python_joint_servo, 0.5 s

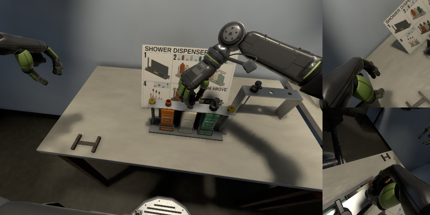R joints 90 29 -85 81 123 -82 -68, 458 -56 198, -1 -1 -100, -49 87 -1, 23, tips 16 27 124, 22 66 126, 4 66 126, -13 58 121, -28 61 110. L joints 136 89 -108 118 92 -80 21, 398 380 309, 0 -1 -100, -99 17 0, 33, tips 15 -23 125, 23 -71 125, 7 -71 125, -10 -40 66, -21 -39 59. Torso joints 426. Base. Head 7 50. Camera 99 11 571, 64 8 -77, 12 -99 0
right.servo_j([1.575, 0.511, -1.480, 1.421, 2.153, -1.423, -1.186])
right.gripper.move(0.023)
right.move_thumb(0.016, 0.027, 0.124)
right.move_index(0.022, 0.066, 0.126)
right.move_middle(0.004, 0.066, 0.126)
right.move_ring(-0.013, 0.058, 0.121)
right.move_little(-0.028, 0.061, 0.110)
left.servo_j([2.379, 1.555, -1.879, 2.059, 1.601, -1.391, 0.358])
left.gripper.move(0.033)
left.move_thumb(0.015, -0.023, 0.125)
left.move_index(0.023, -0.071, 0.125)
left.move_middle(0.007, -0.071, 0.125)
left.move_ring(-0.010, -0.040, 0.066)
left.move_little(-0.021, -0.039, 0.059)
torso.move(0.426)
base.move(0.000, 0.000, 0.000)
head.move(0.122, 0.873)

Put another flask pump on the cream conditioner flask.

right.servo_j([1.576, 0.509, -1.506, 1.407, 2.161, -1.409, -1.210])
right.gripper.move(0.008)
right.move_thumb(0.017, 0.048, 0.117)
right.move_index(0.021, 0.053, 0.122)
right.move_middle(0.005, 0.058, 0.123)
